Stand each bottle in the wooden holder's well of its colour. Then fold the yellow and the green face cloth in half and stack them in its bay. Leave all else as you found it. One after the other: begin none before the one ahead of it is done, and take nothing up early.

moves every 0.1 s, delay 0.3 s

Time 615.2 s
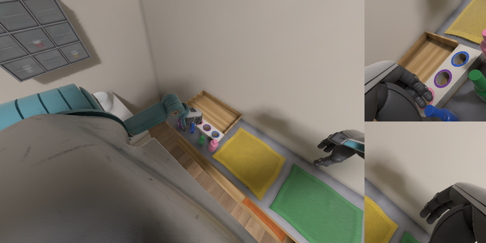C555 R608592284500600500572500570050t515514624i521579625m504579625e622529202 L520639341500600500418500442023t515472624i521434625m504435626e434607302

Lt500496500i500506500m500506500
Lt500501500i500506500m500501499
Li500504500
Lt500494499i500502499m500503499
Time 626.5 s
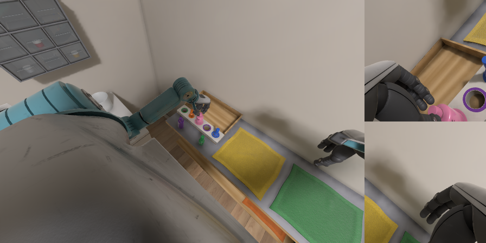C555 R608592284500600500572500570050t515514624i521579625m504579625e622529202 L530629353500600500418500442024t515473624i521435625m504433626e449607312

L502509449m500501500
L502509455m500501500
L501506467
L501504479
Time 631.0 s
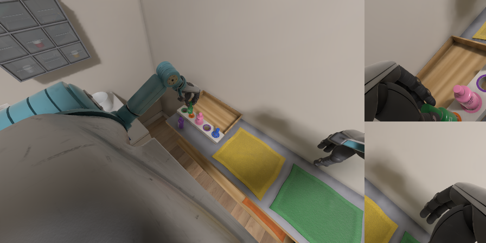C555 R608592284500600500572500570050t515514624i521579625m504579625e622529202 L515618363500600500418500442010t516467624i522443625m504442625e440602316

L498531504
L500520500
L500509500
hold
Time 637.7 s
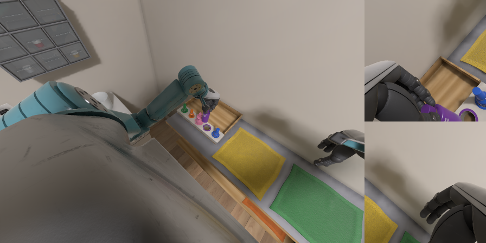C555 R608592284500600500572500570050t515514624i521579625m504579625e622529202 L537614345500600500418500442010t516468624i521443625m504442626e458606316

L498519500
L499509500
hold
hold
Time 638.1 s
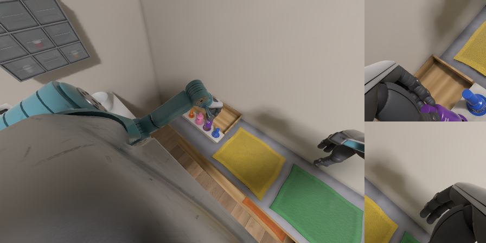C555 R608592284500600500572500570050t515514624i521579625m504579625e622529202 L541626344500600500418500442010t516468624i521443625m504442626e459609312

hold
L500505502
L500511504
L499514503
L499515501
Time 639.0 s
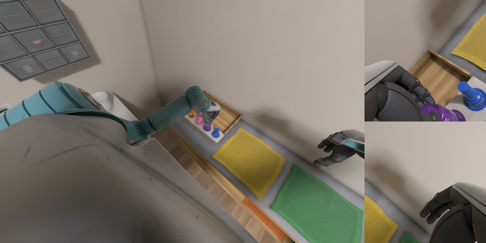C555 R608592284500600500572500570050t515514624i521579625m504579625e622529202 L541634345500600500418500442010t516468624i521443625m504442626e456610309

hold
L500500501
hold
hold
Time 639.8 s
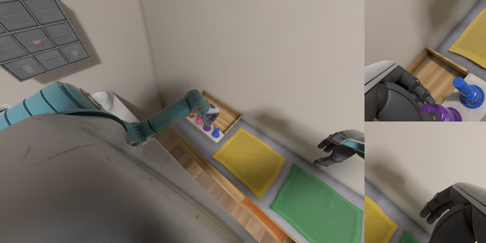C555 R608592284500600500572500570050t515514624i521579625m504579625e622529202 L541636345500600500418500442010t516468624i521443625m504442625e456610308

R500504500500501500500 L500499500t500497500i500501500m500502500
R500509500 Lt500501500i500499500m500499500
R500517500500501500500 Lt500501500i500498500m500499500
R500526500500502500500 L501498500t500502500i500498500m500498500
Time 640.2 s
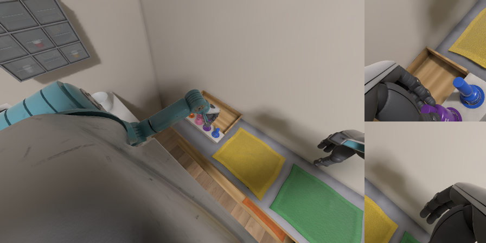C555 R608592284500600500572500570050t515514624i521579625m504579625e622529202 L541636345500600500418500442011t516468624i521443625m504442625e456610308

R500534500500502500500e500514509 L502493499t500502500i500497500m500497500
R500539500500503500500 L505487497m500498500
R500542500500503500500 L516487488t500506500i500491500m500491500
R500543500500503500500 L530491479t500511500i500486500m500487499
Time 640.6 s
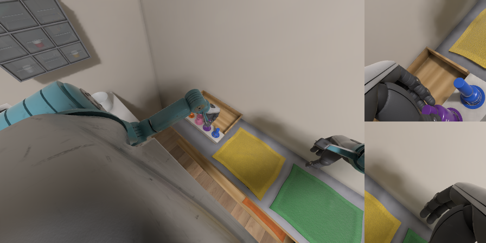C555 R608603284500600500574500568050t515514624i521579625m504579625e622535204 L541634345500600500418500442016t516471624i521441625m504440626e457610309

R501542500500503500500 L540497472t500515500i500483500m500485499
R500542499500503500500 L544501469t500510500m500489500
R499542500501503500500 L546504468e536497496
R499541500501503500500 L544507469m500497500e530491508
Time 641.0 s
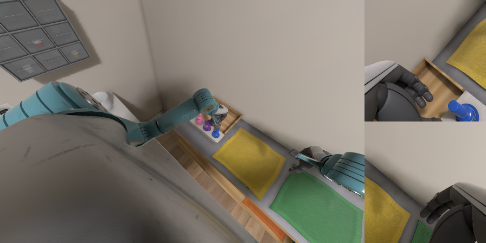C555 R608619284500600500576501564050t515514624i521579625m504579625e622542208 L550631339500600500418500442034t515478625i521430625m504429625e463611308

R500536500 L533519476500499500500e518490514
R500529500500502499500 L521531485e507491514
R500520500 L510529493e500496508
R500512500500501500500 L502520498
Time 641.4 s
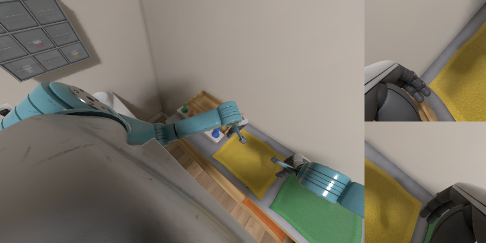C555 R608637284500600500579500561050t515514624i521579625m504579625e620553212 L569633326500600500419500442050t515486624i521421625m504421625e479609307

L499511500
R500501500
R500500500
hold
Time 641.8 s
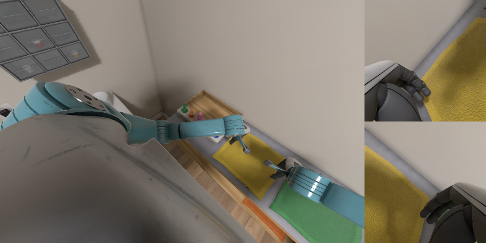C555 R608644284500600500580500560050t515514624i521579625m504579625e619559214 L572644323500600500419500441051t515486625i521421625m504420625e481607311

R500501500 L500501500
R500505500 L500505500
R500511500 L500511500
R501515500 L500515500
R501517500 L500517500500499500500
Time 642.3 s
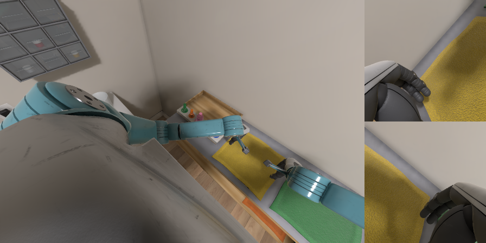C555 R608645284500600500580500560050t515514624i521579625m504579625e618560214 L572645323500600500419500441051t515486625i521421625m504420625e480608310

R500516500 L500516500
R499512500 L500512500
L500506500
R500502500 L500502500
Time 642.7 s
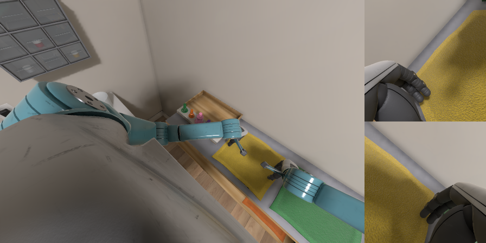C555 R608650284500600500580500560050t515514624i521579625m504579625e617563215 L572650323500600500419500441051t515486625i521421625m504420625e480608309

hold
hold
R499501500t500503500i500497500m500497500 L499501501t500496500i500503500m500503500
R499502501t500506500i500495500m500495500 Lt500494500i500505500m500505500
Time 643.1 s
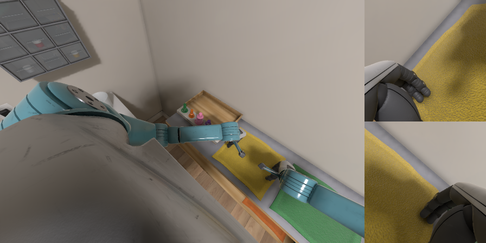C555 R608653284500600500580500560050t515514624i521579625m504579625e616565215 L572653323500600500419500441051t515486624i521421625m504420625e480609308

hold
Ri500495500m500495500 Lt500495500i500505500m500505500
Rt500504500i500495500m500495500 Lt500495500i500504500m500505500
Rt500504500i500495500m500494500 Li500504500m500505500
Rt500504500i500494500 Lt500495500i500504500m500505500
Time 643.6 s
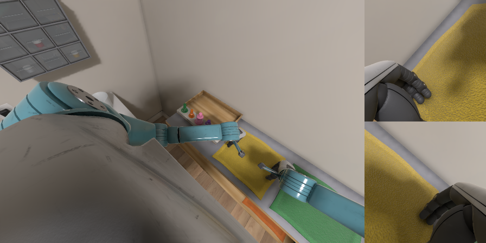C555 R608653285500600500580500560044t515518624i521576625m504577625e616565215 L572653323500600500419500441043t515482625i521425625m504424625e479609308

Rt500505500i500494500m500494500 Lt500495500i500504500m500505500
Ri500494500m500494500 Lt500494500i500505500m500505500
Rt500505500i500493500m500493500 Lt500494500i500505500m500506500
R499502499t500505500i500493500m500498499 Lt500493500i500505500m500506500
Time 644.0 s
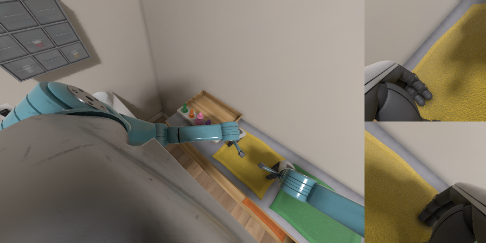C555 R608653285500600500580500560038t515520625i521571626m504574626e616565215 L572653323500600500419500441035t516479625i521429625m504429625e479609308

Rt500506500i500493500 Lt500493499i500505500m500506500
Rt500506500i500492500 Lt500492499i500505500m500506499
Rt500507499i500492499 Li500506500m500506499
Rt500507500i500492499 Lt499494500i500506500m500506500
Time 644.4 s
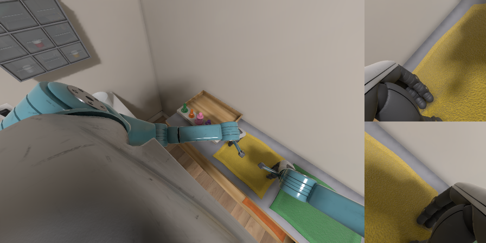C555 R608653285500600500580500560030t515523625i521565626m504572626e616565216 L572653323500600500419500441025t516474625i521434626m504435626e479609308

Rt500507500i500496499 Lt499494500i500507500m500505500
Ri500498499 Lt499494500i500507500m500505500
Rt501508499 Lt499493499i500508499m500506499
Rt501506499i500495499 Lt499492499i500509499m500506500
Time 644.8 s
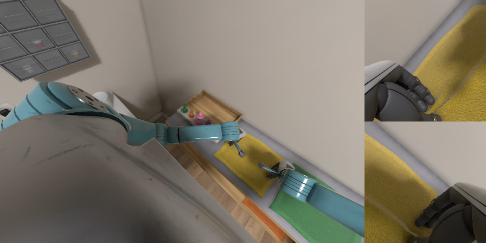C555 R608653285500600500580500560022t515528625i521560627m504571625e616565216 L572653323500600500419500441012t516468625i521441626m504442626e480609308

Rt501510497i500492498m500498499 Lt499497499i500509498m500505500
Rt502514496i499489497m500496499 Li499503499m500505500
Rt502515495i499489496m500496499 L499503501t499495498i499504498m500502499
Ri499492497 Lt500489497i499506498m500502498
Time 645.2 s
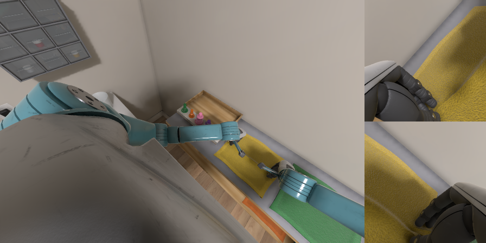C555 R608653285500600500580500560018t515531625i521558626m504570625e616565216 L573653323500600500419500441004t516466626i522446627m504448626e480609308

Rt501509497 Lt501484496i499508497m500503498
Lt501482495i499509497m500504498
hold
Rt501509497
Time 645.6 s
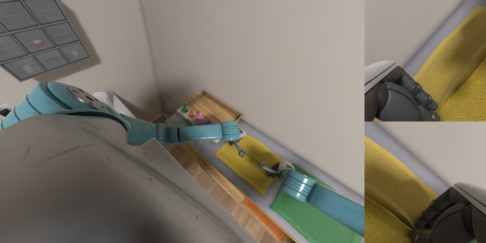C555 R608653285500600500580500560009t515537623i521555625m504567624e616565216 L572653323500600500419500441002t515467625i521451625m504449625e480609308

hold
Li499510496
hold
Rt500501499i500500499m500503500
R501501499t500488501i500514501m500508501
Rt500479501i500523500m500512501
Rt500478501i500523500m500511501
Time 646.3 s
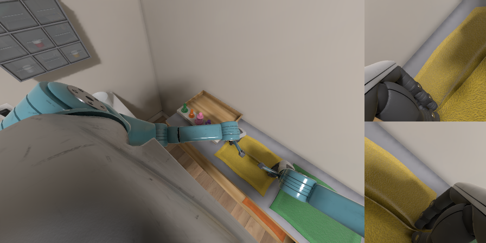C555 R608653285500600500580500560009t515537623i521555625m504567624e616565216 L572653323500600500419500441000t515465625i521450626m504450625e480609308

Rt500481500i500519499m500509501
Rt500486500i500514500m500506501
Ri500509500
Rm500504501
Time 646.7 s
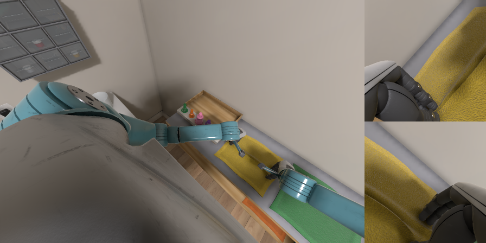C555 R608653285500600500580500560043t515518624i521576625m504578625e616565216 L572653323500600500419500441000t515465625i521450626m504450625e480609308

R500500500t500501500m500502500
R500499500t500510500i500495501m500499500
R501498501t500515499i500491500m500496499
R501497501t500515499i500490500
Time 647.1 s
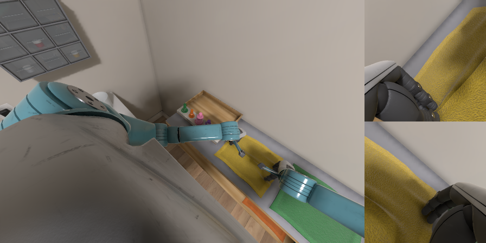C555 R608653285500600500580500560059t515509624i521586625m504580625e616565215 L572653323500600500419500441000t515465625i521450626m504450625e480609308

R500497501t500511498i500493499m500496499
R500497500t500493501i500501501m500502501
Ri500503500
R500500500
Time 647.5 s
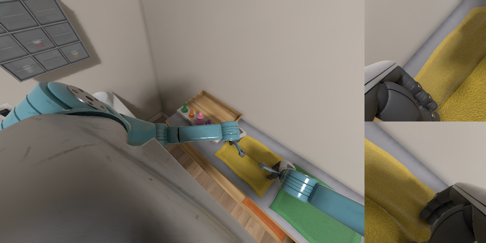C555 R608652285500600500580500560037t515525623i521576625m504577624e617564215 L572653323500600500419500441000t515465625i521450626m504450625e479609308

R500504501i500501500
R500508501t500498500
hold
R500502500
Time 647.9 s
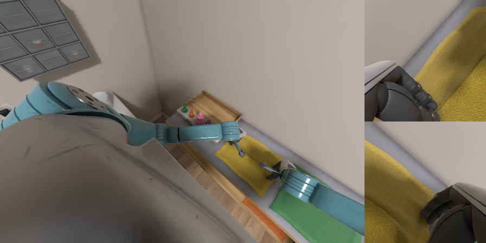C555 R608652285500600500580500560048t515516625i521579625m504579625e617564215 L572653323500600500419500441000t515465625i521450626m504450625e479609308

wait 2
R499502500t500505500i500495500m500495500
R499501501
Rt500505500i500495500m500495500
Rt500505500i500495500m500495500
Rt500505500i500494500m500495500
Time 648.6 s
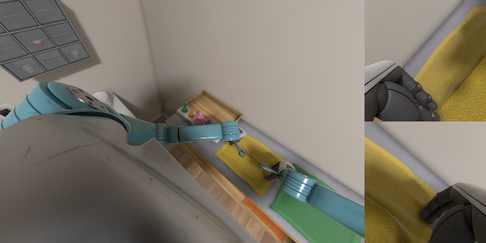C555 R608653285500600500580500560047t515516625i521578626m504578625e616565216 L572653323500600500419500441000t515465625i521450626m504450625e479609308

Rt500505500i500494500m500495500
Rt500506500i500494500m500494500
Rt500506500i500494500m500494500
Rt500506500i500493500m500494500
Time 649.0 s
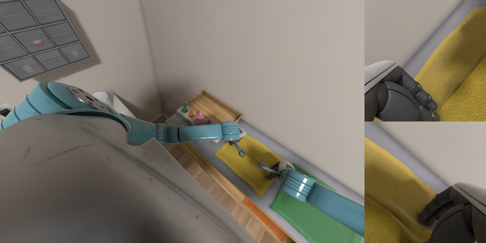C555 R608653285500600500580500560037t515520625i521572626m504573626e616565216 L572653323500600500419500441000t515465625i521450626m504450625e479609308

Rt500507499i500493499m500494499
Rt500507499i500492499m500494499
Rt500506499i500493499m500494499
Rt500505500m500495500
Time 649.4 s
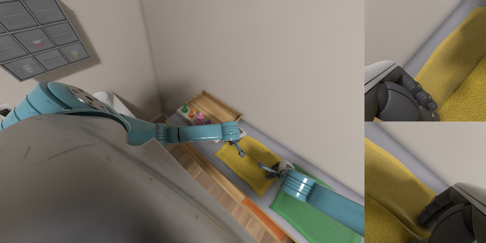C555 R608653285500600500580500560028t515525625i521567626m504569626e616565216 L572653323500600500419500441000t515465625i521450626m504450625e479609308

Rt500504500i500495500m500495500
Rt500505500i500495500m500495500
Rt500506500i500495500m500494500
Rt500506500i500493500m500494500
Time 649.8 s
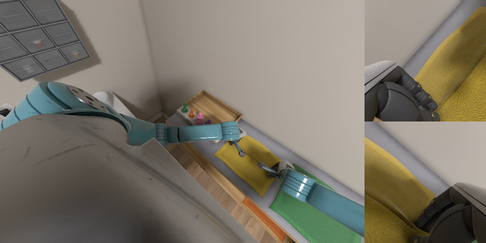C555 R608653285500600500580500560015t515531625i521560625m504562625e616565216 L572653323500600500419500441000t515465625i521450626m504450625e479609308

Rt500507499i500493499m500494499
Rt500505499i500491498m500493499
Rt500503499i500495498m500493499
hold
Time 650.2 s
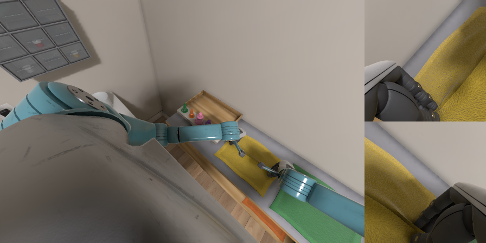C555 R608653285500600500580500560009t515533625i521557627m504558626e616565216 L572653323500600500419500441000t515465625i521450626m504450625e480609308

Rm500493499
Rt501508498i499495499m501498499
R499497500t501513497i499493498m501497498 L500498501
R499490500t501518495i499489496m501495497 L500491501
